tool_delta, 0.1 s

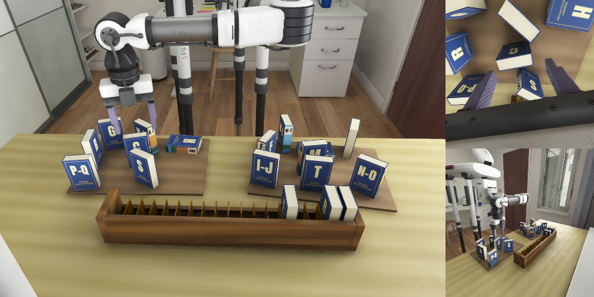R -221 389 634, 0 100 1, 97 0 24, 76. Base. Camera 1259, -1 59 81, 100 2 0

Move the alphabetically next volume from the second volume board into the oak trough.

R506494503500500503500 B500500500
